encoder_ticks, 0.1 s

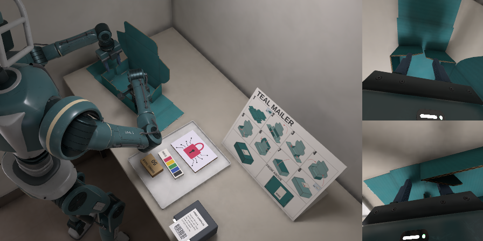R joints 38 17 -54 83 39 -93 60, 463 -84 25, 3 2 -100, 22 97 3, 60. L joints 50 17 -48 68 43 -95 -73, 554 152 83, 4 -1 -100, 96 -29 4, 54. Torso joints 478. Base. Camera -225 -775 1234, 48 33 -81, 55 -83 -2
2481,2237,1432,2990,2492,995,2735,60,2614,2242,1506,2822,2540,972,1213,54,478,0,0,2048

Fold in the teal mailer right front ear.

2482,2217,1408,2996,2486,992,2769,60,2604,2242,1504,2814,2537,989,1210,54,478,0,0,2048
